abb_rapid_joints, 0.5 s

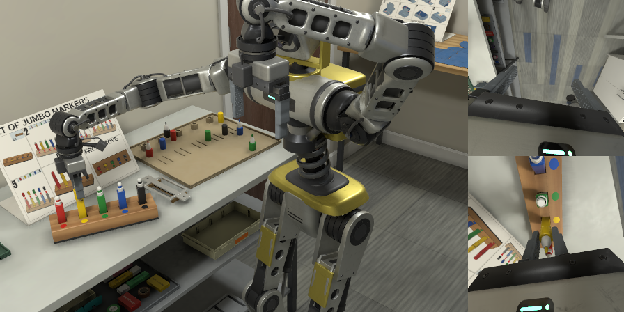R joints 68 50 -65 69 -106 92 -154, 526 -377 125, 0 0 -100, 17 99 0, 24. L joints -23 142 51 81 136 -108 33, 389 259 516, 0 0 -100, 0 100 0, 110. Torso joints 467. Base. Camera 971 969 935, -52 -71 -47, -79 61 -4
T_ROB_R: MoveAbsJ [67.6,49.6,-64.8,68.9,-106.0,92.0,-154.2], vmax, fine, tool0;
T_ROB_R: g_MoveTo 24.3;
T_ROB_L: MoveAbsJ [-22.5,142.1,51.2,81.1,136.5,-108.2,32.7], vmax, fine, tool0;
T_ROB_L: g_MoveTo 110.0;
Set_torso [466.7];
Set_base [0.0,0.0,0.0];

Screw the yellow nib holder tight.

T_ROB_R: MoveAbsJ [64.3,48.6,-58.7,69.2,-109.5,94.1,-91.7], vmax, fine, tool0;
T_ROB_R: g_MoveTo 18.3;
